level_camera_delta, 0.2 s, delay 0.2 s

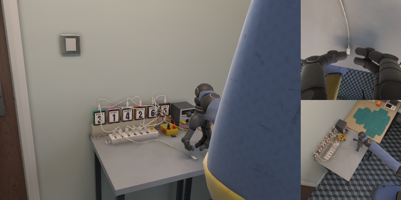R 224 560 1017, -5 100 -4, 86 7 51, 18, tips 0 -21 159, 15 20 160, -15 19 160. Base. Camera 602, 1 31 95, 100 -4 0

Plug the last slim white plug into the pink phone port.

R503501480502501497499t500500500i500499500m500500500
